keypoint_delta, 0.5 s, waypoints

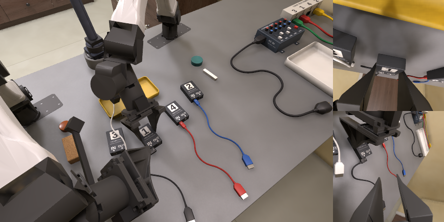R -53 403 182, 60 56 57, 59 -79 17, 32. L -58 515 296, 39 74 -55, 81 1 59, 44. Camera 535, 0 81 58, 100 0 0

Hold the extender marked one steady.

R500500500503497501497504499 L513460500456519487472502502
